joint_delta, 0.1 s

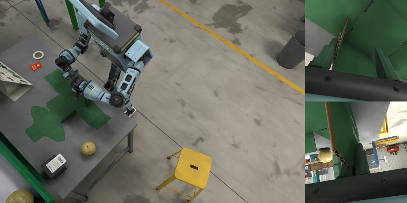R joints 27 18 -17 117 69 -89 130, 380 -66 120, 1 80 -60, -100 2 0, 3. L joints 85 22 -80 100 71 -94 98, 435 57 116, -1 -1 -100, 38 -93 0, 63. Torso joints 480. Base. Camera 772 908 1647, -40 -25 -88, -67 74 9

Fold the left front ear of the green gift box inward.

R504501495498500494500497 L505473493489499503448496 B500500500
